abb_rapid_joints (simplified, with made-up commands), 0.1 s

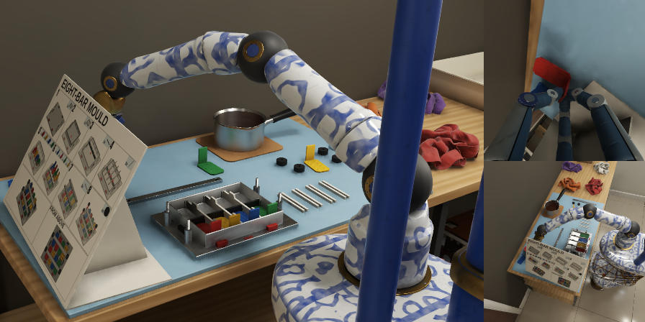R joints -6 61 32 59 -27 39 -142, 723 297 51, 37 31 -88, -93 13 -35, 1, tips 0 -11 146, 5 4 146, -6 4 145. Torso joints 446. Base. Camera -595 789 701, 74 -53 -41, -57 -82 4
MoveAbsJ [-6.2,60.8,32.3,58.6,-27.0,39.2,-142.3], v10, fine, tool0;
g_MoveTo 0.5;
Set_thumb [0.0,-10.5,146.2];
Set_index [4.9,4.3,145.6];
Set_middle [-6.3,4.4,145.1];
Set_torso [446.0];
Set_base [0.0,0.0,0.0];

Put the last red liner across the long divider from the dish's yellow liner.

MoveAbsJ [-5.2,56.9,31.8,62.7,-26.2,39.0,-139.1], v200, fine, tool0;
g_MoveTo 31.7;
Set_thumb [0.0,17.0,127.6];
Set_index [-24.7,-14.6,117.0];
Set_middle [23.2,-13.4,117.4];
Set_base [0.0,-0.1,0.0];
